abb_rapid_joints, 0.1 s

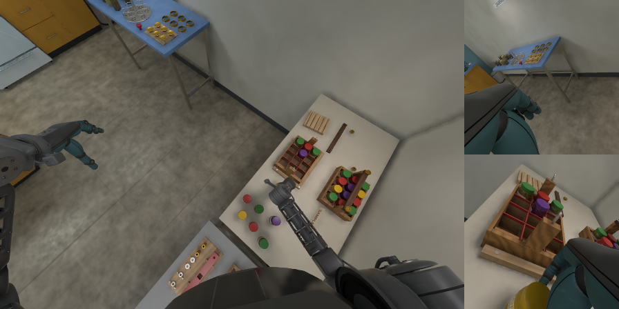R joints -26 13 -13 99 -33 -70 95, 294 -316 877, -1 1 -100, 41 -91 -1, 24, tips 15 18 124, 15 71 125, 6 43 72, -10 40 63. L joints 8 62 8 130 56 -89 31, 460 363 1350, 0 0 -100, -100 0 0, 96, tips 15 12 123, 21 -106 124, 4 -106 125, -13 -107 122. Torso joints 644. Base. Camera 213 -9 1781, 33 -6 -94, -18 -98 0
T_ROB_R: MoveAbsJ [-25.8,12.7,-13.4,98.7,-33.2,-69.7,95.3], vmax, fine, tool0;
T_ROB_R: g_MoveTo 24.0;
T_ROB_R: Set_thumb [15.2,18.4,124.2];
T_ROB_R: Set_index [15.4,71.5,125.5];
T_ROB_R: Set_middle [6.1,43.3,71.7];
T_ROB_R: Set_ring [-9.9,40.2,63.5];
T_ROB_L: MoveAbsJ [8.2,61.5,8.3,129.9,56.3,-89.3,30.7], vmax, fine, tool0;
T_ROB_L: g_MoveTo 96.0;
T_ROB_L: Set_thumb [15.1,12.0,123.1];
T_ROB_L: Set_index [21.1,-105.7,124.2];
T_ROB_L: Set_middle [4.0,-106.2,125.3];
T_ROB_L: Set_ring [-12.5,-106.9,121.5];
Set_torso [644.4];
Set_base [0.0,0.0,0.0];

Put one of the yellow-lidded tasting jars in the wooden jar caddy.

T_ROB_R: MoveAbsJ [-26.3,12.9,-13.2,100.0,-33.0,-70.4,94.7], vmax, fine, tool0;
T_ROB_R: g_MoveTo 8.6;
T_ROB_R: Set_thumb [17.2,44.7,117.7];
T_ROB_R: Set_index [18.3,46.2,117.6];
T_ROB_R: Set_middle [6.1,43.3,68.8];
T_ROB_R: Set_ring [-9.9,40.2,60.6];
